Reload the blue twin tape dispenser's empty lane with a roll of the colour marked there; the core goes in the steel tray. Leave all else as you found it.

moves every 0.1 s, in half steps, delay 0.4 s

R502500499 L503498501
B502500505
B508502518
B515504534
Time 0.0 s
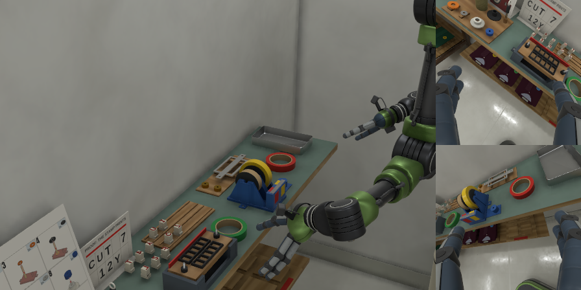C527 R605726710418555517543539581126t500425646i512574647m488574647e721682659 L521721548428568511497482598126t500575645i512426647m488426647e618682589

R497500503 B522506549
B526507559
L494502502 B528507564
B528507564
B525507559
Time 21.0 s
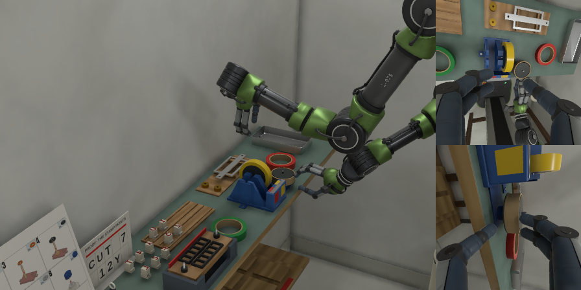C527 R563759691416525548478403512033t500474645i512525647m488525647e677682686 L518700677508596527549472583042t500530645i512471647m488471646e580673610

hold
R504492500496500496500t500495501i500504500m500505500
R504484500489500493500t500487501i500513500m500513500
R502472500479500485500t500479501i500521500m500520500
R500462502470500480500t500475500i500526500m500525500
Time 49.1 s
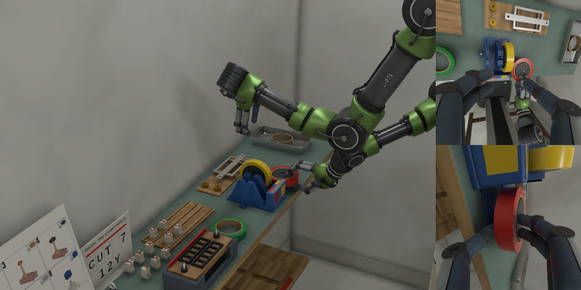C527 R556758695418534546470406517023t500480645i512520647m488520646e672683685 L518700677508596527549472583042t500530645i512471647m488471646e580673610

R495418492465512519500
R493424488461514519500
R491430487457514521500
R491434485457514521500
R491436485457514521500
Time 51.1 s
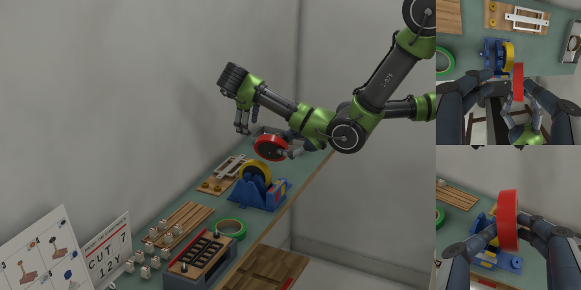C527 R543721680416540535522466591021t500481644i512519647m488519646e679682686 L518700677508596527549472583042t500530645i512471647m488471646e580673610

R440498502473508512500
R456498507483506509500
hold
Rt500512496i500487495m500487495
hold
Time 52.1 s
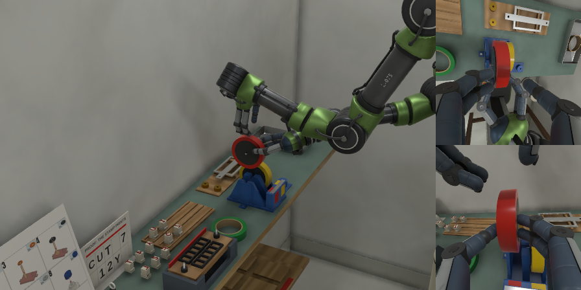C527 R525719675413538531536506593021t500481644i512519646m488519646e665682684 L518700677508596527549472583042t500530645i512471647m488471646e580673610

L504534500t500499500i500501500m500501500
L504546500500498500500t500501500
L504550500
L502548500
L502534500
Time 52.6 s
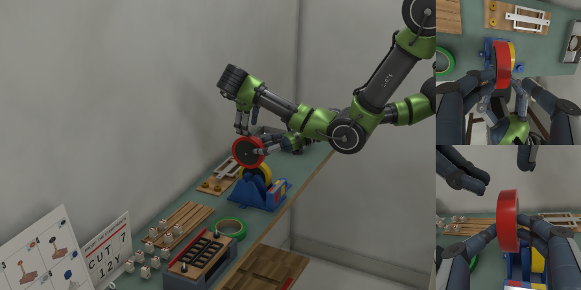C527 R525719675413538531536506593021t500481645i512519646m488519646e665682684 L518702677508596527549472583036t500527645i512473646m488473646e580674609

L502522500
L502510500500500500500
hold
hold
hold
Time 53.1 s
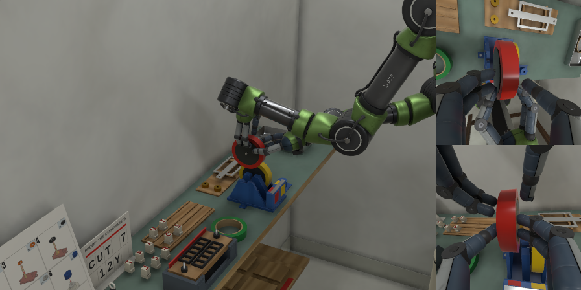C527 R525719675413538531536506593021t500481645i512519646m488519646e665682684 L518711677508596528548472583039t500529645i512472647m488473646e582674609

hold
hold
hold
L504498502
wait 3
Lt500496500i500504500m500504500
Li500505500
Lt500495500i500505500m500504500
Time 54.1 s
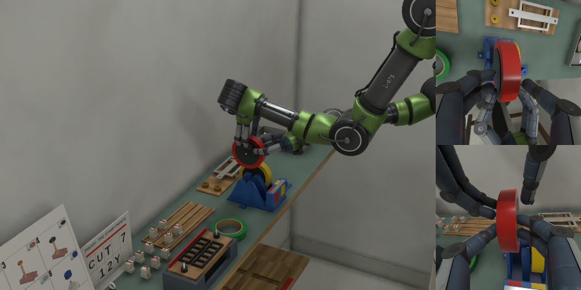C527 R525719675413538531536506593021t500481645i512519646m488519646e665682684 L518712678508596528548472583039t500529645i512472647m488473646e582674609

Lt500496500i500505500m500504500
Lt500496500i500505500m500504500
Lt500496500i500505500m500504500
Lt500496500i500501500m500504500
Lt500499500i500502499m500501500
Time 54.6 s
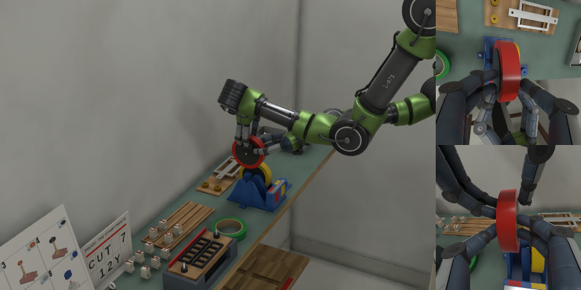C527 R525719675413538531536506593021t500481645i512519646m488519646e665682684 L518712678508596528548472583030t500524645i512477647m488476646e582674609

Lt500494498i500506498m500504499
Lt500489495i500511496m500509497
Lt500485494i500514496m500512496
Li500513496m500512496
Lt500486495i500514496m500512496
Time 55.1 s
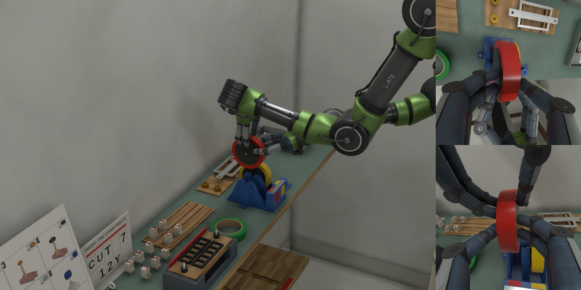C527 R525719675413538531536506593021t500481645i512519646m488519646e665682684 L518712678508596527548472583025t500521646i512479647m488479647e582674609

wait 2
Rt500506498i500493498m500493498
Rt500501500i500499500m500499500
Rt500499500i500502500m500501500
Rt500498500i500503500m500503500
Rt500496500i500504500m500504500
R502500500t500492500i500508500m500508500
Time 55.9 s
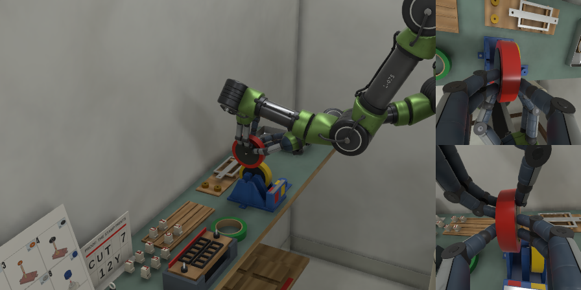C527 R525719675413538531536506593022t500480645i512519646m488519646e665682684 L518712678508596527548472583022t500519644i512481647m488480646e582674609

Rt500492500i500508500m500508500
hold
Rm500502500
hold
R508496495t500499500
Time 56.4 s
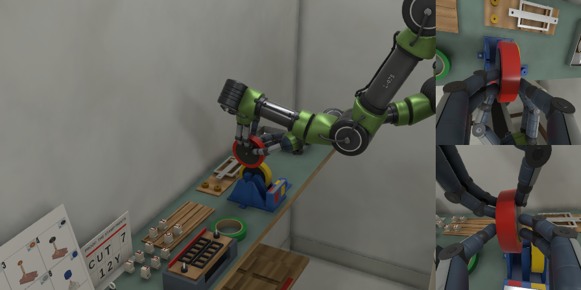C527 R525719675413538531536506593032t500475645i512524647m488525646e665682684 L518712678508596527548472583021t500519644i512480647m488480646e582674609

R515490491
R533484488 L502500498
R553478490 L504508498498500502500
R570472501 L504518500494500502500
R584470522 L504530500492500505500
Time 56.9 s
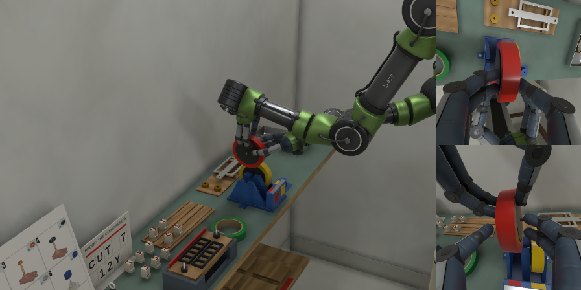C527 R526719674413538531536506593043t500469645i512530647m488530647e665682684 L518712678508596527548472583021t500519644i512480647m488480646e582674609

R586472548 L504534502490500507500
R581474568 L504530500
R574474581 L502522500494500504500
R566476583
R555480574
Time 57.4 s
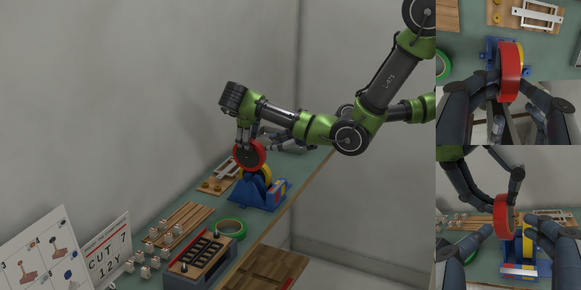C527 R538715675413538531535506593044t500469645i512530647m488530647e676683686 L518716677507597525549475584021t500519644i512480647m488480646e583674609

R542484557
R529488536
hold
R509496507
hold
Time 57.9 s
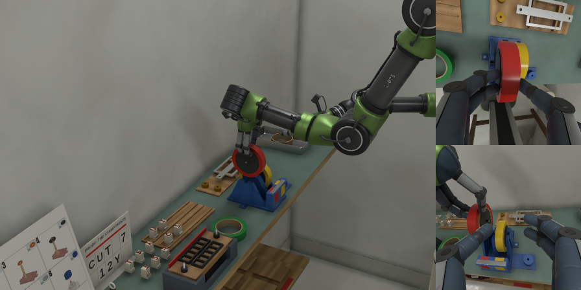C527 R551710691413538530535507593044t500469645i512530647m488530647e691681685 L518720678504598521549479585021t500519644i512480647m488480646e583675609

hold
hold
L504500500
L504506500t500488496i500514495m500513496
L504518500500498500500
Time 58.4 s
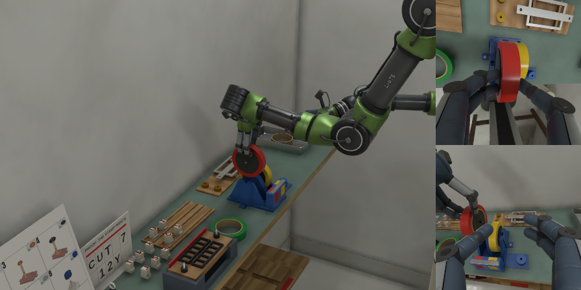C527 R553709695413538531535506593044t500469645i512530647m488530647e694680683 L518720678504598521549479585021t500519644i512480647m488480646e583675609

L504530500
L502544500
L502552500
L502556500
L502554500
L502548500
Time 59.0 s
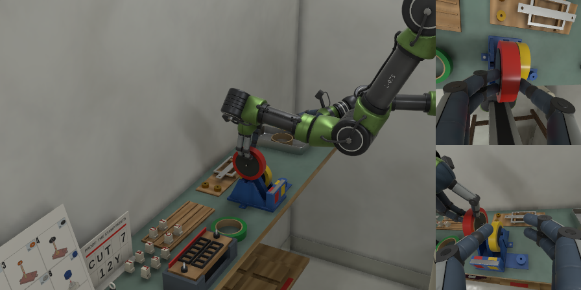C527 R553709695413538531536506593044t500469645i512530647m488530647e694680683 L519724678504598521548479585021t500519644i512481647m488480646e584675609

L502540498
L502532498
L502524498
L504518500
L502512500
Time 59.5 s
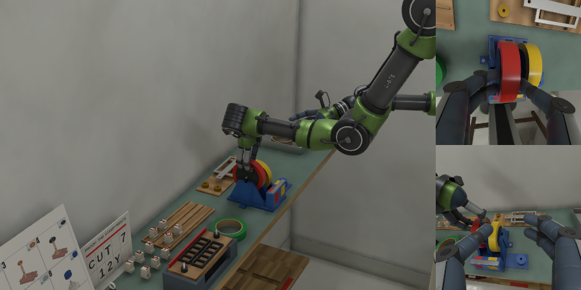C527 R553709695413538531536506593044t500469645i512530647m488530647e694680683 L519734678504598521548479585021t500519644i512481647m488480646e583675609

hold
hold
hold
hold
Lt500494498i500507498m500506498
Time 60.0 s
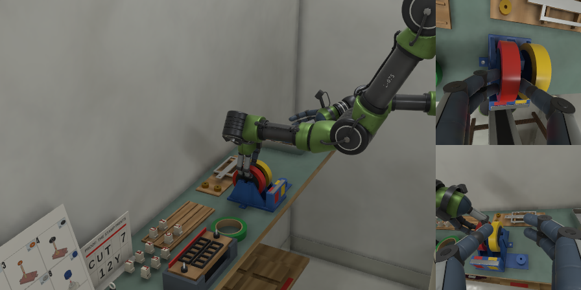C527 R553709695413538531536506593044t500469645i512530647m488530647e694680683 L519740678504598521548479585021t500519644i512481647m488480646e583674610

Lt500501500i500501500m500501500
Lt500501500i500498500m500498500
Lt500502500i500497500m500497500
hold
Lt500501500
hold
Lt500501500i500499500
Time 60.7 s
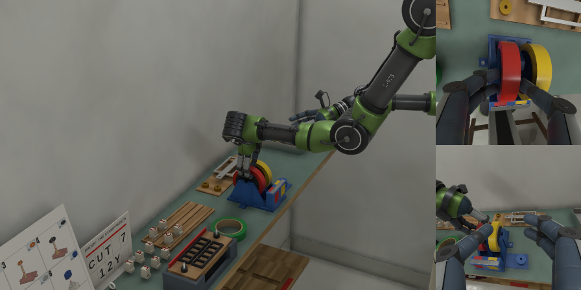C527 R553709695413538531536506593044t500469645i512530647m488530647e694680683 L519740678504598521548479585025t500521645i512479647m488479647e582674610

L502496500t500502501
L504488500
L504474500
L504456498
L502448498i500500499
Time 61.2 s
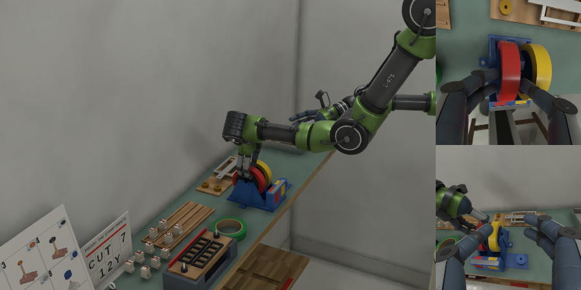C527 R553709695413538531536506593044t500469645i512530647m488530647e694680683 L519740678504598521548479585028t500523645i512477647m488477647e582674610

L502448498
L502460500
hold
hold
hold
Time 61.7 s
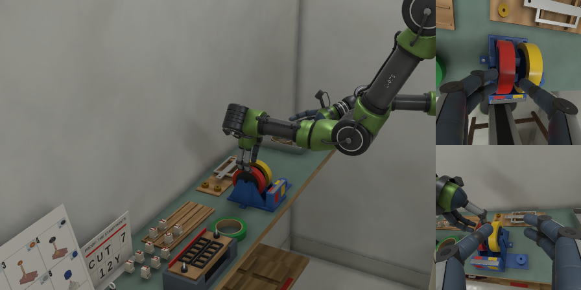C527 R553709695413538531536506593044t500469645i512530647m488530647e694680683 L519733678504598521548479585030t500524646i512477647m488477647e583675609

hold
hold
hold
Rt500493500i500507500m500507500 L502488498t500507500i500493500m500493500
Rt500484500i500515500m500516500 L502476496500500502500t500515500i500485500m500485500
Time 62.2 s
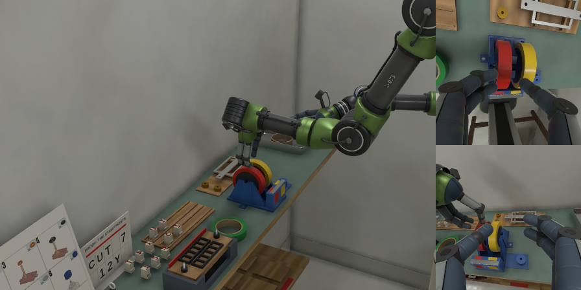C527 R553709695413538531536506593044t500469645i512530647m488530647e694680683 L519729678504598521548479585030t500524646i512477646m488477647e584675609

Rt500483500i500517500m500517500 L501458486502500506500t500522500i500478500m500478500
L502444472505500510500t500519500i500481500m500481500
Rt500495500 L504436448509500517500
L505436427514500523500
L506442415516500527500
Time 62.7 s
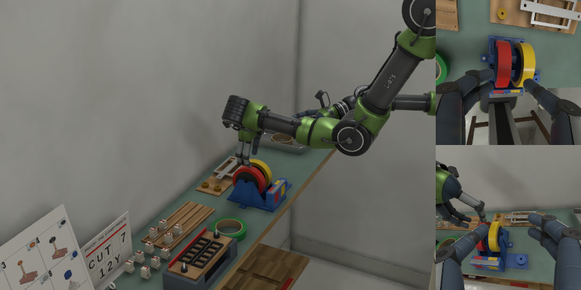C527 R553709695413538531536506593063t500459645i512539647m488539647e694680683 L519727678504598521548479585049t500534646i512468646m488468647e584675609

L506448415516500527500
L505460429514500523500
L502472450509500517500
L502484472
hold
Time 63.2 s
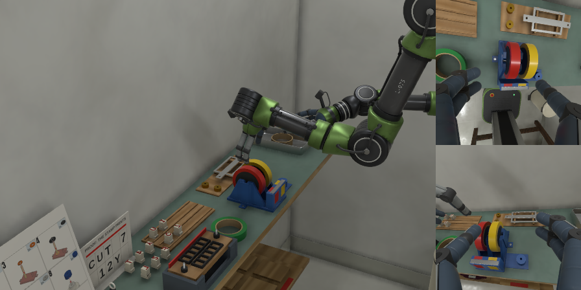C527 R553709695413538531535506593079t500451645i512548647m488547647e694680683 L519715666490595529551480583080t500549646i512452646m488453647e592679602

L502496494
hold
hold
hold
hold
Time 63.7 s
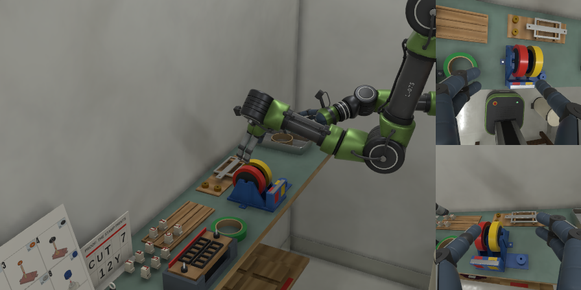C527 R553709695413538531536506593079t500451645i512548647m488548647e693680683 L519711658481592534553481582080t500549646i512452646m488453647e600681597

hold
hold
hold
hold
hold
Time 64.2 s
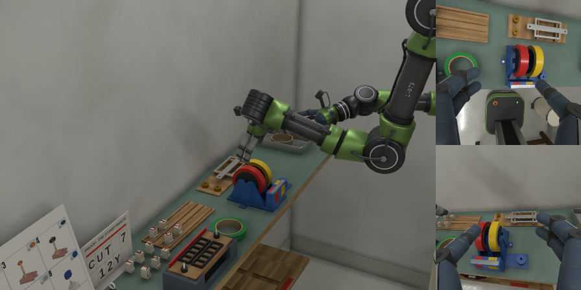C527 R553709695413538531536506593079t500451645i512548647m488548647e694680683 L519710657481592534553481582080t500549646i512452646m488453647e600681597

hold
hold
hold
hold
hold
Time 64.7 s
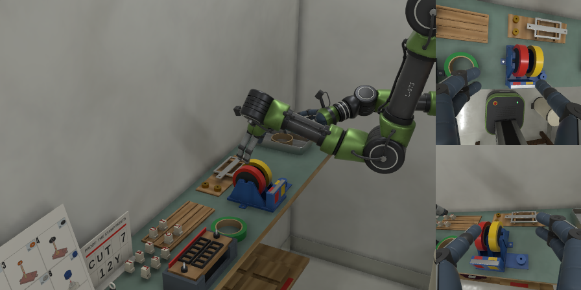C527 R553709695413538531536506593079t500451645i512548647m488548647e694680683 L519710657481592534553481582080t500549646i512452646m488453647e600681597

done
